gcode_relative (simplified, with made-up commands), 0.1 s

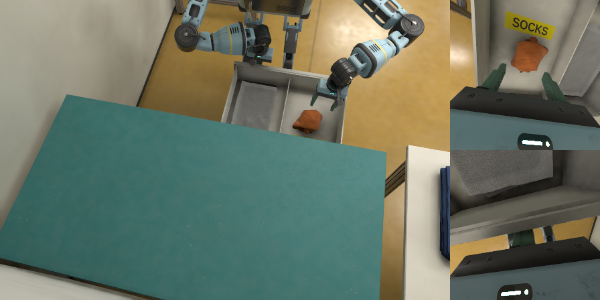R 286 -23 745, -2 -2 -100, -3 -100 2, 0. L 500 271 829, 11 -16 -98, -4 -99 15, 75. Base. Camera 1339 85 2106, -41 -12 -91, -19 98 -4

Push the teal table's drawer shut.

T2 G91 G1 X0.1 Y6.4 Z21.3 A2.4 B1.9 C0.2 S74.9
